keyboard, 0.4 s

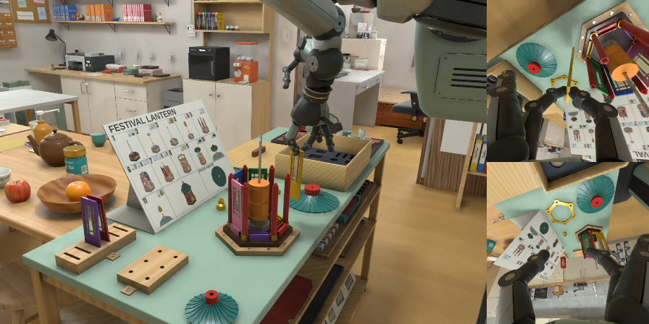R 171 184 1250, -32 87 -38, 75 -1 -66, 59, tips 0 -39 145, 23 102 130, 0 37 146, -23 102 129. L 144 296 941, -13 94 32, -87 4 -50, 0, tips 0 10 144, 23 -85 142, 0 -7 146, -23 -83 143. Base. Camera 1310, 0 33 94, 100 -1 0

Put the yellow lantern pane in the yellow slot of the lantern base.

L> a8 f21 s11 e1
